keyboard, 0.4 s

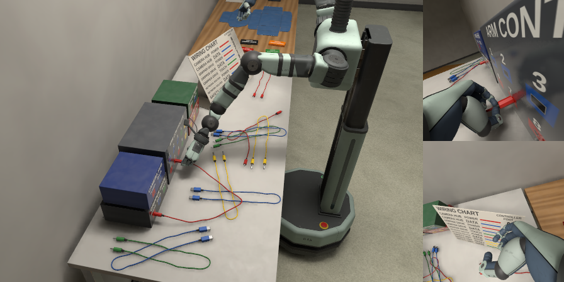R 156 710 1793, -7 53 -84, -56 68 48, 14, tips 14 20 90, 14 58 91, 5 37 62, -8 34 56. L -129 1025 1067, -51 86 6, 15 2 99, 0, tips 12 -31 91, 16 -44 92, 6 -38 53, -8 -36 47. Base. Camera 1867, -1 65 76, 100 1 0

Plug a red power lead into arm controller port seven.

R> d1 L> d1 z15 thumb -3 30 12 index -7 -33 14 middle 1 2 9 ring 0 2 6
